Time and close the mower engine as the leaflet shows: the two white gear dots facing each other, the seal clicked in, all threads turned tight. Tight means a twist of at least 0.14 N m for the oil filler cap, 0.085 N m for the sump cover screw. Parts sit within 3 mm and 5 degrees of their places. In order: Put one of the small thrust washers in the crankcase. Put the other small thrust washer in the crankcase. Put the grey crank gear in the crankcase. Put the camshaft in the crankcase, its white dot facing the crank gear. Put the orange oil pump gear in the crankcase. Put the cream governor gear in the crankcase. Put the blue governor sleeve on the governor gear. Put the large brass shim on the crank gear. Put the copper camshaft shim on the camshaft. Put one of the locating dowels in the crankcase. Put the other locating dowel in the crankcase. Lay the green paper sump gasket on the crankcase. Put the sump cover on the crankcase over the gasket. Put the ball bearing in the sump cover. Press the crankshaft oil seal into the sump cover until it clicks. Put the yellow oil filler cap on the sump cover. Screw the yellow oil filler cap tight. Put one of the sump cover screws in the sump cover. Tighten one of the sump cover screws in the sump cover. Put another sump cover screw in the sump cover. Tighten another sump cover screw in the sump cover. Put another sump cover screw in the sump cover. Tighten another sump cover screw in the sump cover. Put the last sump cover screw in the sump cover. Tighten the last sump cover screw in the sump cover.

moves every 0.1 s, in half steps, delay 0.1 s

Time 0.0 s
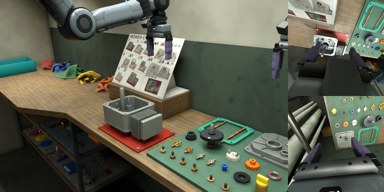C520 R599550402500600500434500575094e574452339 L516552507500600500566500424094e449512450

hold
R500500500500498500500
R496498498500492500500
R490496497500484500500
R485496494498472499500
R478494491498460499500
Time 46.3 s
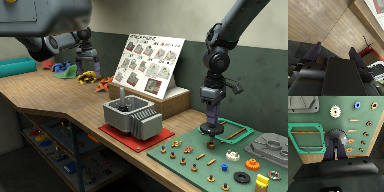C520 R558595448500600500435500424013e575481392 L426584568500600500594500465094e402534494

R451436538500518500500
R429446555500526500500
R415454564500530500500
R409458568500532500500
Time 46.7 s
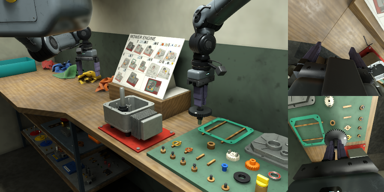C520 R544583459501600500422500437013e575479402 L426584568500600500594500465094e401534494

R409460568500532500500e488488604
R410460567500532500500e481486604
R411460565501532502500e469488605
R409460566501532502500e464488601
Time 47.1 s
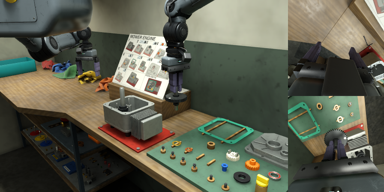C520 R524575473501600500409500458013e570477426 L426584568500600500594500465094e402534494

R410458567500532500500e450470606
R410458567500534500500e443454606
R412460566500534500500e435454597
R415470564501530502500e431472585
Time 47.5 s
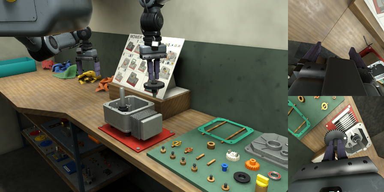C520 R504567488501600499402501482013e558469449 L426584568500600500594500465094e402534494

R423486557501528502500e439492570
R442522543500522500500 Le497496499
R464564529500514500500
R485590510
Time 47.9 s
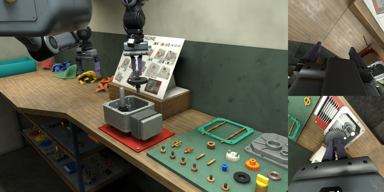C520 R491572498500600499400500498013e546473461 L426584568500600500594500465094e402535494

R497596502
R502580499
R503556498
R504528499
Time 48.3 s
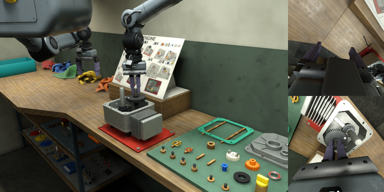C520 R490589498500600499400500498013e543484463 L426584568500600500594500465094e402535494

hold
hold
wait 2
R500500500
R500506500
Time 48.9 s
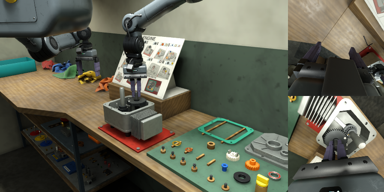C520 R491591498500600499400500498013e543485463 L426584568500600500594500465094e402535494

R500508500
R501508502501500502500
R501508502
R503508501
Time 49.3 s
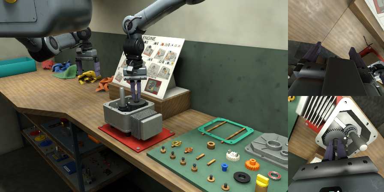C520 R491593498500600500400500498013e543487463 L426584568500600500594500465094e402535494

R500508500
R500508500
R500508500
R500508500
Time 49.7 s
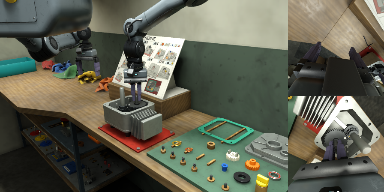C520 R491596498500600500400500498013e543489463 L426584568500600500594500465094e402535494

R500508500
R501508502
hold
hold
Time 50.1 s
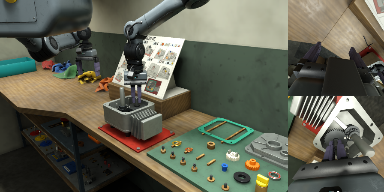C520 R491598498500600500400500498013e543490463 L426584568500600500594500465094e402535494

hold
R500502500500500500510
R500502500500500500507
hold
hold
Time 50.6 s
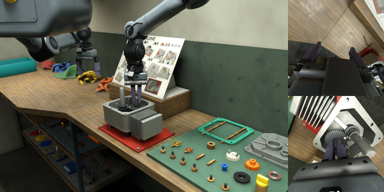C520 R491598498499600500400499498023e543490463 L426584568500600500594500465094e402535494

hold
hold
hold
hold
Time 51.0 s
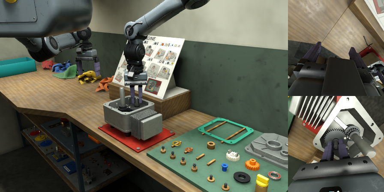C520 R491598498499600500400499498020e543490463 L426584568500600500594500465094e402535494

hold
hold
R502472499
R507444493
R525440481501498497500
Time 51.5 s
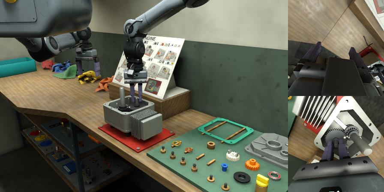C520 R491592498499600500400499498020e545487462 L426584568500600500594500465094e402535494

R546454462501496497510e544460465
R566484444500496500500
R580512432498496501500
R585526426498494501500
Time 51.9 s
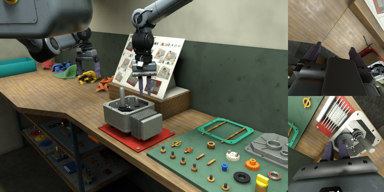C520 R505588486500600500400500495020e557482450 L426584568500600500594500465094e402535494

R585530426500494500500e558504411
R585530426500494500500e551500408
R585530426500494500500e545498405
R587530425500494500500
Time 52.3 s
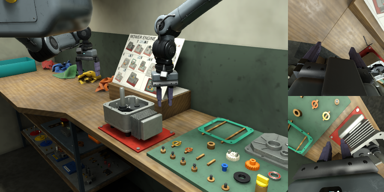C520 R524594470500600500400500491030e569482429 L426584568500600500594500465094e402534494

R585528426500494500500e534510388
R585528426499494498500e525514390
R585528426499494498500
R586528428502494499500
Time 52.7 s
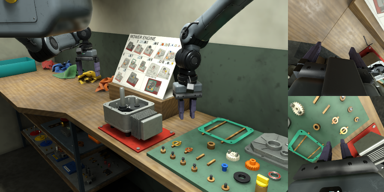C520 R542600453500600499401500486030e574484406 L426584568500600500594500465094e402535494

R588530427502494499500
R587530425500494500500
R585528426500494500500
R585528426500494500500
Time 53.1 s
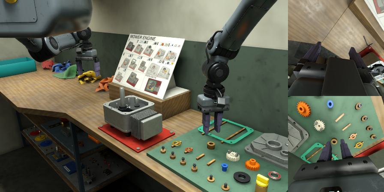C520 R561607437500600500402500481030e574483387 L426584568500600500594500465094e402535494

R585528426500494500500
R581528431500494500500
R575524435
R559518448500496500500
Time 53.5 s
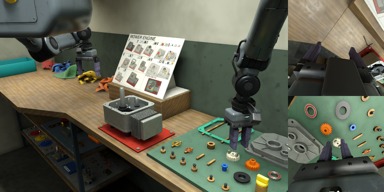C520 R579613422500600500403500478030e572482378 L426584568500600500594500465094e402535494

R542514465
R520508484
hold
hold
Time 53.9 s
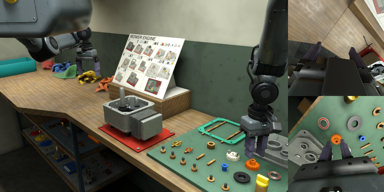C520 R585615417500600500403500476030e572483377 L426584568500600500594500465094e402535494

hold
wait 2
R499506503499474498500
R499512503499450498500
R498522501500456500500
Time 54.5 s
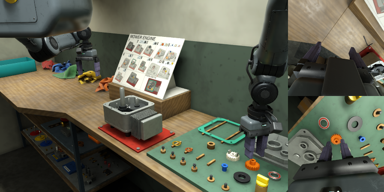C520 R585616417500600500407500463030e572483378 L426584568500600500594500465094e402535494

R499530498500472500500
R499526498
R499518503502498499482
hold
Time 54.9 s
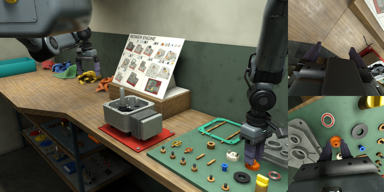C520 R585621417500600500415500447030e573486383 L426584568500600500594500465094e402535494

R500502500500500500500
hold
R500500500500500500492
hold
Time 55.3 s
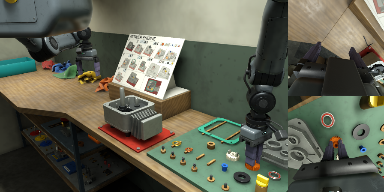C520 R585622417501600500415501447017e573486383 L426584568500600500594500465094e402535494

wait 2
R500476500
R495452503499500503500
R476446518499498503500
R451450538500496500500
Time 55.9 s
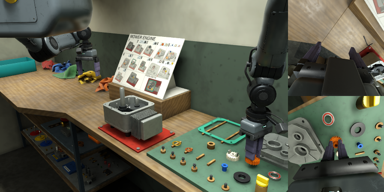C520 R582614419500600500415500447017e572482377 L426584568500600500594500465094e402535494

R426454555500494500500
R413458563500494500500
R407460570500494500500
R404462569498494501500
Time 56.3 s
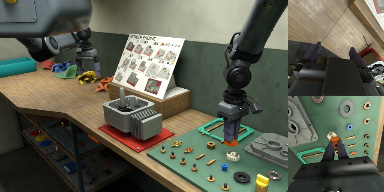C520 R564604432500600500418500443017e573482379 L426584568500600500594500465094e402535494

R406462568498492501500
R406462568500492500500
R407460570501494502500
R407460570501494502500
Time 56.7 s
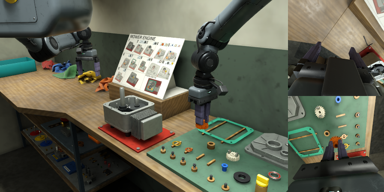C520 R544595447500600500421500439017e574484394 L426584568500600500594500465094e402535494

R407460570500494500500
R406462568498494501500
R404462569498494501500
R405460571500492500500e469500622
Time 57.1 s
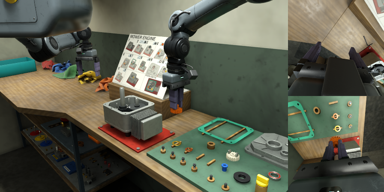C520 R523587462500600500424500435017e572487417 L426584568500600500594500465094e402535494

R406460568500492500500e460486623
R406460568500494500500e447460629
R406462568500494500500e438450623
R407460570500494500500e429448613
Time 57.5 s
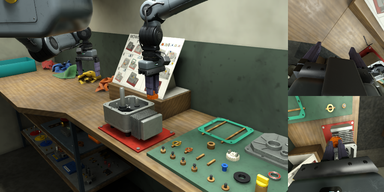C520 R502578478500600500427500431017e561480445 L426584568500600500594500465094e402535494

R406460568498494501500e422456598
R408460567498492501500e421468584
R406462568501492502500e411456576
R409470566501494502500e406460568
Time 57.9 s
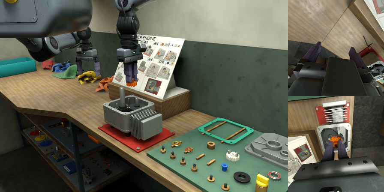C520 R481569492500600500431500427017e542471465 L426584568500600500594500465094e402535494

R425500557500496500500e422494552
R441534542501496502500e441522537
R468572521
R489594509e476570511
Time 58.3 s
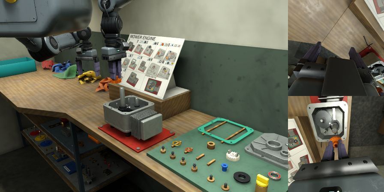C520 R468575502499600500433499426017e528474474 L426584568500600500594500465094e401534494

R500588500e488568503 Le502504499
R502562499
R503532498
hold
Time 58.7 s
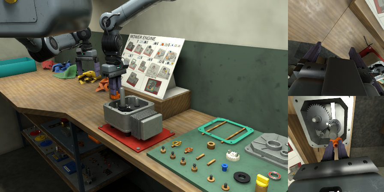C520 R468590502499600500433499426017e526484474 L426584568500600500594500465094e402535494

R501502502
R503500501499500498500
R502500499
hold
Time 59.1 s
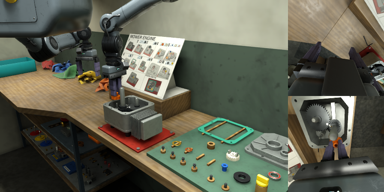C520 R468590502500600500433500426017e526484474 L426584568500600500594500465094e402535494

hold
R500512500
R500522500
R499526498
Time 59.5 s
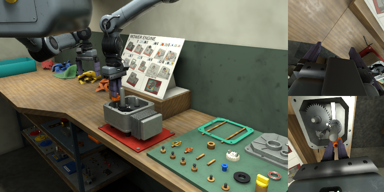C520 R468592502500600500433500426017e525486474 L426584568500600500594500465094e402535494

R500524500
R500522500
R498518501
R500510500
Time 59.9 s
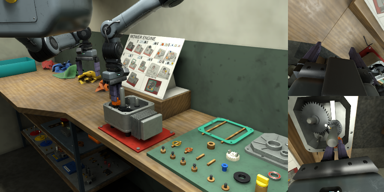C520 R468597502500600500433500426017e524489474 L426584568500600500594500465094e402535494

hold
R500500500
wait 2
R500504500
R500510500
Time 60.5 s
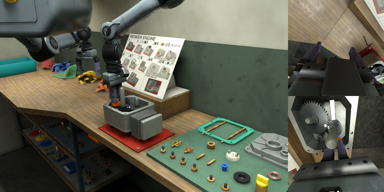C520 R468598502500600500433500426017e524490474 L426584568500600500594500465094e402535494

R500512500
R500512500
R500512500
R500510500
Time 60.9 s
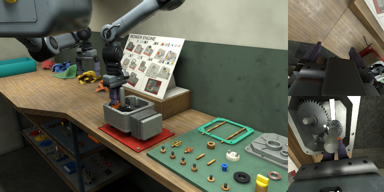C520 R468600502500600500433500426017e523491474 L426584568500600500594500465094e402535494

R500508500
hold
hold
R500500500501500502510
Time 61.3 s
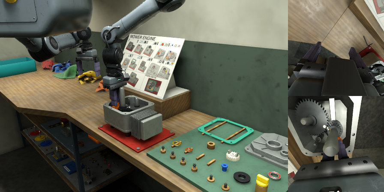C520 R468601502500600500433500426017e523492474 L426584568500600500594500465094e402535494

R500500500501500502507
hold
hold
hold
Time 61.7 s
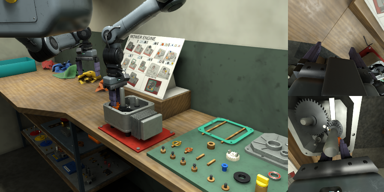C520 R468601502499600500433500426026e524492474 L426584568500600500594500465094e402535494

hold
hold
hold
R500472500
R500440500
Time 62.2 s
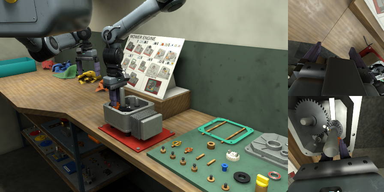C520 R468599502499600500433500426024e524491474 L426584568500600500594500465094e402535494

R501412502499500498500e514442503
R502398499e517430501
R510400493499496498500e524432493 Le500500500
R525414483499490498522
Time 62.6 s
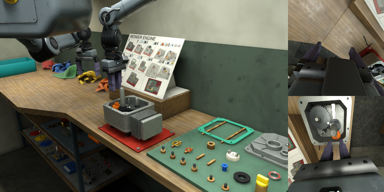C520 R469578501500600500434500425024e529477473 L426584568500600500594500465094e402535494

R545452470500482500500
R567494453500474500500
R584522442500468500500
R590536440499466498500e575502443
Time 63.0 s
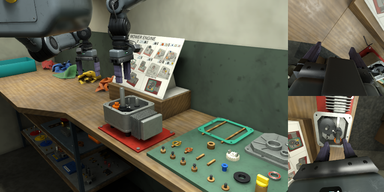C520 R483574492500600501449501414046e543473464 L426584568500600500594500465094e402535494

R590542437499464498500e571506438
R590540437500464500500e570508429
R592542436500464500500e567510421
R593542438500464500500
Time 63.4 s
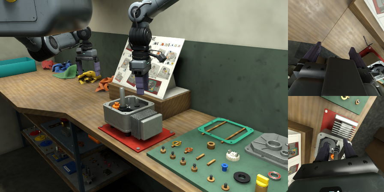C520 R503583478500600500474501403046e558475449 L426584568500600500594500465094e402535494

R593540438500464500500e562528398
R591540439500464500500e557538387
R590542437500464500500e547530387
R592542436500464500500e536526385
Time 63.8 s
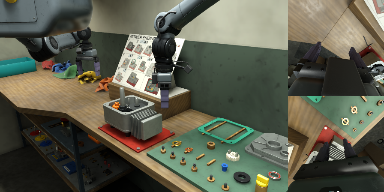C520 R523592465500600500501500400046e570481425 L426584568500600500594500465094e402535494

R593540438499464498500e528522387
R593540438501464497500e518514394
R591540439502462499500e510510400
R592540436500462500500e504502416
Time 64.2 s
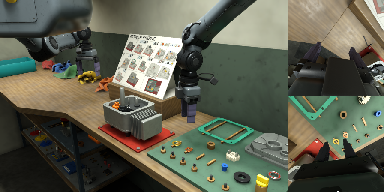C520 R544601451500600500528500404046e574485402 L426584568500600500594500465094e402535494

R591542439500464500500e500500428
R590540440500464500500e496504437
R587538439500466500500
R580534447502468499500
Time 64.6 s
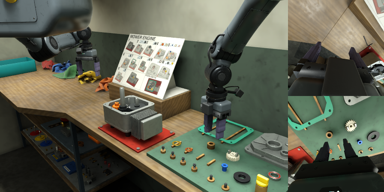C520 R563610437500600500553500415046e574485388 L426584568500600500594500465094e402535494

R561526459502474499500
R542518472500482500500
R522510486
hold
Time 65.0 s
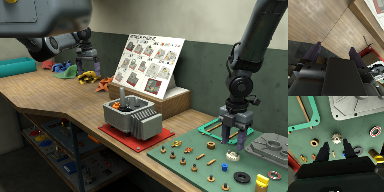C520 R574615430500600500564500423046e574485385 L426584568500600500594500465094e402535494

hold
hold
hold
R498514501
R498526501
